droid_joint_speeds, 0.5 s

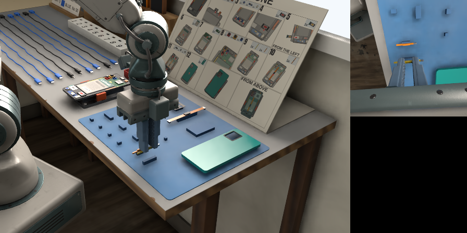R joints 38 -3 -18 134 -1 48 52, 228 -258 41, 0 0 -100, 95 -31 1, 13. Torso joints 389. Camera -329 -668 509, 73 46 -50, 55 -84 3

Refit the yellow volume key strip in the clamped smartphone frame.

[-0.29, -0.20, 0.42, 0.09, 0.00, 0.12, 0.70, 1.00, 0.000]
